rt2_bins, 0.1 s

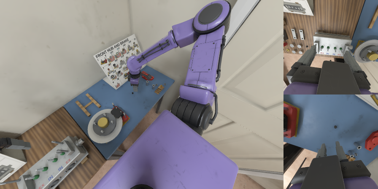R 421 -322 122, 0 1 -100, 63 -78 -1, 33. L 448 286 244, 0 0 -100, 0 -100 0, 94. Base. Head -46 56. Camera 99 -51 659, 39 -40 -83, -72 -70 0

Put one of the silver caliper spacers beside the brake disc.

0 131 110 126 128 128 108 169 128 128 128 128 128 128 0 128 128 128 128 128
